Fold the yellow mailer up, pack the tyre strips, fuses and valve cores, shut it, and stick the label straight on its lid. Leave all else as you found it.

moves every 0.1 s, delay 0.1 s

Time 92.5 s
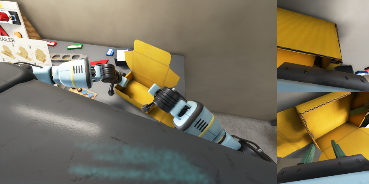C557 R527630333502578563424460551055e586605255 L483647361529586542418500557010e399577311 E521556

R498501501499500499500
hold
hold
hold
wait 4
R510490487495499501497
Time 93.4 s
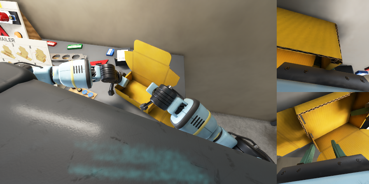C557 R526630333503579561423463552055e585605256 L483647361529586542418500557010e399577311 E521556

R522480474490498502491
R532483466485496503500
R538492463480495504495e532493488
R540498463478496503500e532492486
R540503464479496501500e531489486
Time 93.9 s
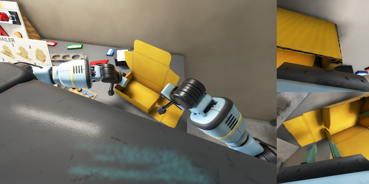C557 R538624319497590544422471555041e596603252 L483647361529586542418500557010e399577311 E521556

R536515469483497497500e527491484
R531527476488499494500e519497483
R519532486493500495500
R508531495
R502523500499500499500
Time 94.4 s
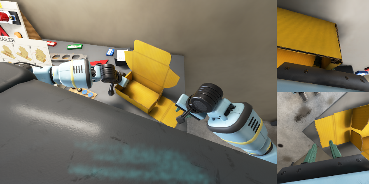C557 R556635304500598518419490558041e608600243 L483647361529586542418500557010e399577311 E521556

R500512501
R500505501
hold
hold
hold
R498511503
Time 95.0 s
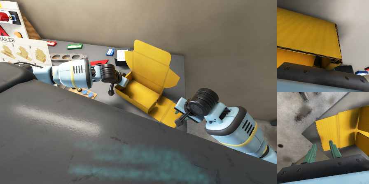C557 R556640304501598518419490558041e608602241 L483647361529586542418500557010e399577311 E521556

R497521505
R496521504
R497515504
R497510503
R499505502
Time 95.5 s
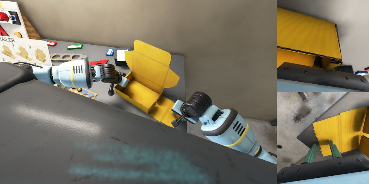C557 R555648306501598518419490558041e606604240 L483647361529586542418500557010e399577311 E521556

hold
hold
R496502503
R493502506
R491502507
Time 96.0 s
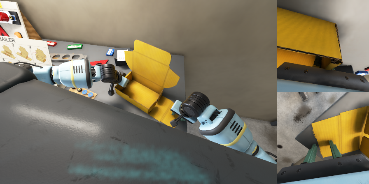C557 R554648306502598518419491558042e605605241 L483647361529586542418500557010e399577311 E521556

R493501506
R495499504500500500500
R495497504500500500500
R495493504498500497500
R494489505496500495500
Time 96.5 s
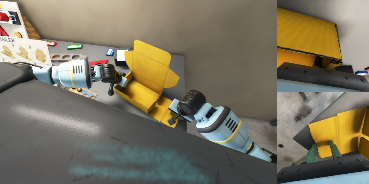C557 R553648307504599516419494558042e603605243 L483647361529586542418500557010e398577311 E521556

R491484507
R487480509502499503500
R481476512506499508497e498496508
R475476516508500511500e496497508
R469480521509500512500
